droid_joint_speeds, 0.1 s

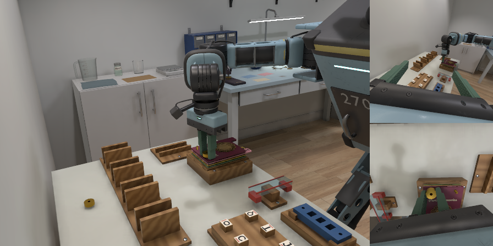R joints 120 35 -90 97 -91 90 49, 532 -164 78, -1 0 -100, 22 -98 0, 23. L joints 8 72 39 127 -41 45 -60, 432 292 286, 47 -87 -13, -88 -45 -17, 110. Torso joints 344. Base. Camera 890 516 451, -37 -86 -35, -91 42 -6

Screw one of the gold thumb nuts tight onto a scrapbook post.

[-0.03, -0.06, 0.03, -0.05, -0.02, 0.10, 2.18, 1.00, 0.00, 0.00, -0.01, -0.01, 0.00, 0.00, -0.01, 0.00, 0.000, 0.000, 0.000, 0.00]
